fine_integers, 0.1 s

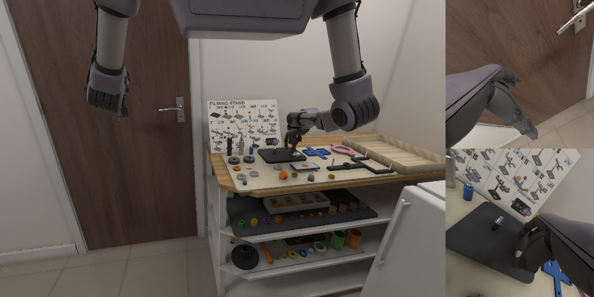R 389 -400 62, 0 -1 -100, 100 -7 0, 20, tips 15 22 124, 23 71 125, 5 43 69, -12 42 60, -27 39 55. L 592 425 212, 0 0 -100, -100 0 0, 96, tips 15 12 123, 26 -105 124, 5 -106 125, -16 -106 122, -40 -102 103. Base. Camera -503 127 471, 91 -18 -38, -19 -98 1
38938,-39967,6245,22918,21447,-81,1995,1478,2197,12420,2262,7079,12511,500,4306,6856,-1161,4204,6022,-2736,3872,5502,59241,42499,21193,-22213,22211,6,9600,1500,1196,12309,2592,-10541,12444,500,-10617,12530,-1612,-10635,12167,-3972,-10202,10319,0,0,0

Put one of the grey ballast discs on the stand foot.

39136,-38220,6276,22914,21455,-83,2050,1532,2147,12423,2233,7072,12508,500,4342,7350,-1160,4098,6471,-2734,3764,5907,59251,42453,21190,-22214,22215,-7,9600,1500,1196,12309,2592,-10541,12444,500,-10617,12531,-1612,-10635,12167,-3972,-10202,10319,0,0,0
